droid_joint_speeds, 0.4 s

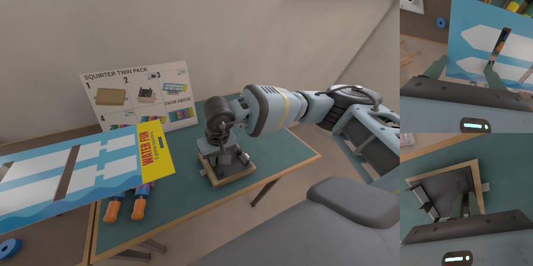R joints 118 44 -90 119 -94 92 -104, 436 -185 55, -3 -6 -100, 1 100 -6, 13. L joints 145 63 -79 124 -63 109 67, 376 281 270, -1 0 -100, -1 -100 0, 87. Torso joints 324. Base. Head -22 45. Camera 214 -31 464, 65 -27 -71, -38 -93 0

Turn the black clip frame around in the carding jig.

[-0.03, 0.08, 0.01, 0.09, -0.07, -0.08, -0.01, 0.73, 0.00, 0.00, 0.00, 0.00, 0.00, 0.00, 0.00, 0.24, 0.000, 0.000, 0.000, 0.000, 0.00, 0.00]
